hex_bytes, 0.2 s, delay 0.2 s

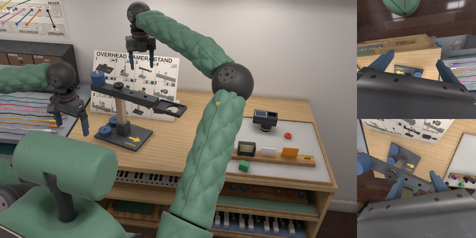R -137 627 1216, 0 100 0, 97 0 25, 66. L -362 729 935, 0 100 0, -89 0 45, 110. Base. Camera 966, 1 59 81, 100 -2 0

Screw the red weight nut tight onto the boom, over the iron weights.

719A2F88B7FD7E777C655800800800800800800000800800800
